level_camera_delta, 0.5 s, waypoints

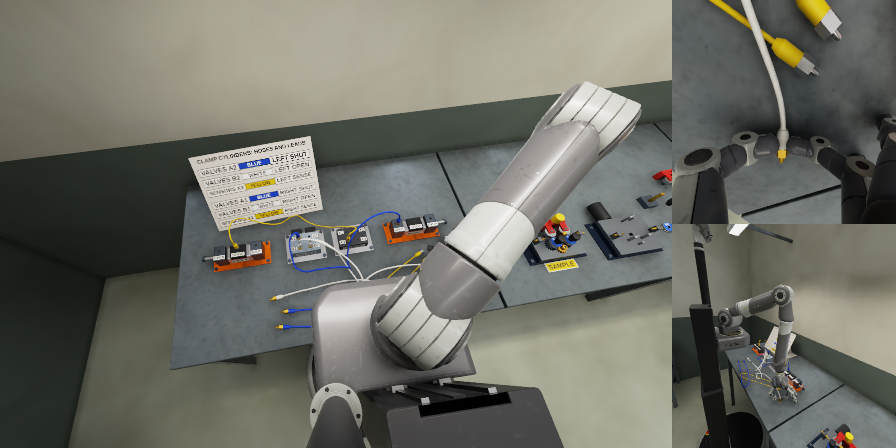R 425 975 335, 16 99 0, 32 -5 95, 7, tips 0 -17 157, 30 113 166, 0 13 158, -30 99 174. Base. Head -7 62. Camera 981, 0 88 47, 100 0 0

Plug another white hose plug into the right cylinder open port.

R496435509499500507493t500509495i500486508m500485491r500495502 B500500500 E499500
